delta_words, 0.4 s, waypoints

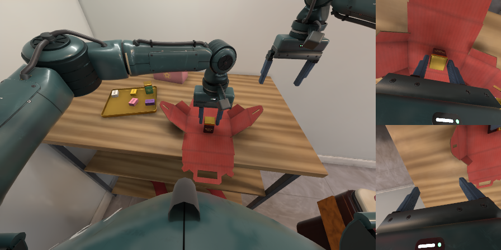R 294 215 405, 1 100 0, -99 1 13, 98. L 74 327 337, 0 100 1, -99 0 12, 46. Base. Head -1 46. Camera 1177, 0 72 69, 100 0 0

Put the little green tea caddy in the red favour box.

R right 0 L left 36 up 51 away 33 tipaway 2 ccw 2 B500500500 E500500
